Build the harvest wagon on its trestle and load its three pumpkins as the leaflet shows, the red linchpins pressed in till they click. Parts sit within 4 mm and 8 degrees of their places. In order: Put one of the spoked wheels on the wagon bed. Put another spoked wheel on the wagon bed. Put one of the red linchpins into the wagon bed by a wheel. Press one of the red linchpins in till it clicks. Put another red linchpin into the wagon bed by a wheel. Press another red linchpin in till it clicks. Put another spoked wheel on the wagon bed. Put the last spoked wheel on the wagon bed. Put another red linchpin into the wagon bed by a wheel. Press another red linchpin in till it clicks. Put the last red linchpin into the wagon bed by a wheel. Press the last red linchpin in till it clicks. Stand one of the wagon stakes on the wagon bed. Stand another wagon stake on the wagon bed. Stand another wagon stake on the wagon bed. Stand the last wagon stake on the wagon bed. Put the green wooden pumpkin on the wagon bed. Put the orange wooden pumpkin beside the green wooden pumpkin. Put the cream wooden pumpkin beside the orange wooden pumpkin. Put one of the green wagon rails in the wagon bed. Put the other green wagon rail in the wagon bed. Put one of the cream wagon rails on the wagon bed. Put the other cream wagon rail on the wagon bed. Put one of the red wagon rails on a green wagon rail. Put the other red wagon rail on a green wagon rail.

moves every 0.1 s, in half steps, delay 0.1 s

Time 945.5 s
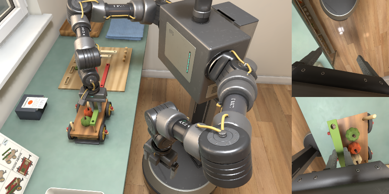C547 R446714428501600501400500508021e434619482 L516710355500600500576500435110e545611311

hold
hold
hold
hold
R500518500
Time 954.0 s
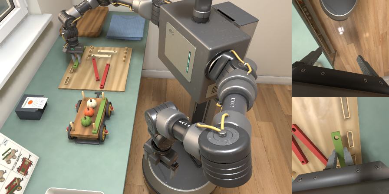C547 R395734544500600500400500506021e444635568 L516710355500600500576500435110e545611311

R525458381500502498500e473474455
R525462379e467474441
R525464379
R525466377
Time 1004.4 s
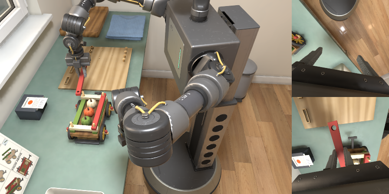C547 R420705477500600500600500504021e445614532 L489710372500600500556500417110e505611321

R503496368500514502500
R503506376500512502500
R503514392498510500500
R502526428498506500500
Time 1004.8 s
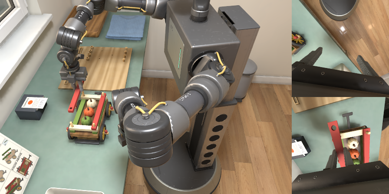C547 R421705451500600501600500494021e445616506 L489710372500600500556500417110e506611321

R501532464
R500524490
hold
hold
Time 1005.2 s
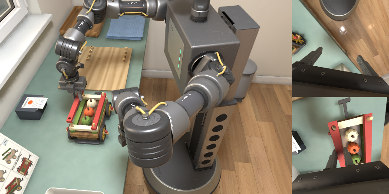C547 R421710443500600500600500492021e447621496 L489710372500600500556500417110e506611321

hold
R500500500
R500506500
R500514500502500500500
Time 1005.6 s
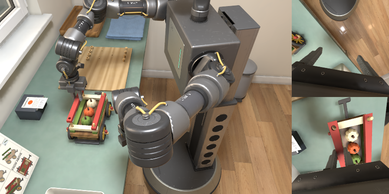C547 R421711444500600500600500492021e447622496 L490710372500600500556500417110e506611321

R500520500e502506490
R498522500
R500516500
hold
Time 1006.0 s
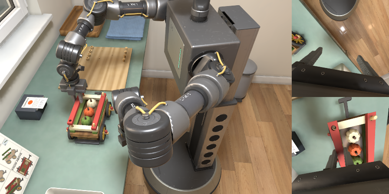C547 R421714444500600501600500492021e447623494 L490710372500600500556500417110e506611321

hold
hold
R500516500
R500528500
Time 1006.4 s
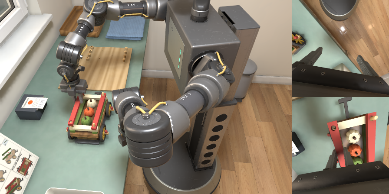C547 R421715444500600502600500492021e447624494 L490710372500600500556500417110e506611321

R500536500
R500538502
R500536504
R500534504
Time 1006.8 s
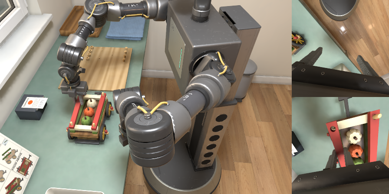C547 R421717443499600500600501492022e447626494 L490709372499600500556500417110e505611321

hold
hold
hold
hold
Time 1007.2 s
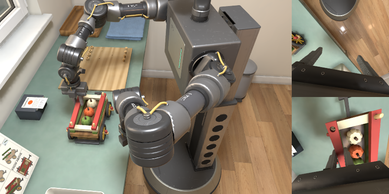C547 R421718443499600500600501493021e447626494 L490710372500600500556500417110e505611321

R500516502500500500500
R498496498
R498480498498500502500
R502484500494500502500
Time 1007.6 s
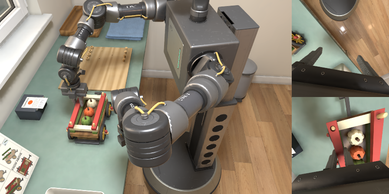C547 R421719443499600500600501492021e447627495 L489710372500600500556500417110e506611321

R502490502492500502500
R500494502490500500500
R500496502488500500500
R500496502490502500500
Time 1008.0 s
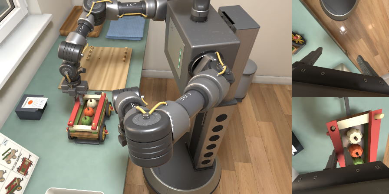C547 R421717443498600494600501492021e445626499 L489710372500600500556500417110e506611321

R500498502492502500500
R502498498494500500500
hold
R500500500
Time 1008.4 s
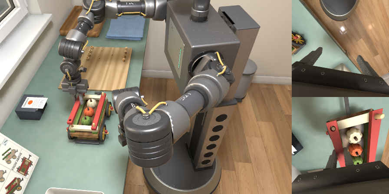C547 R421717443498599489600501492021e444627504 L490710372500600500556500417110e506611321

hold
hold
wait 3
R502502502
hold
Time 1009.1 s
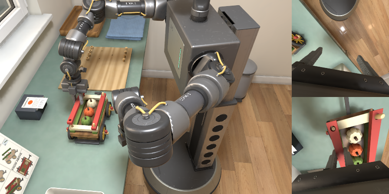C547 R421717443498599489600501492021e444627505 L489710372500600500556500417110e506611321

hold
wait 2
R500500498500498500500
R500502498502498500500
R500504498504500500500
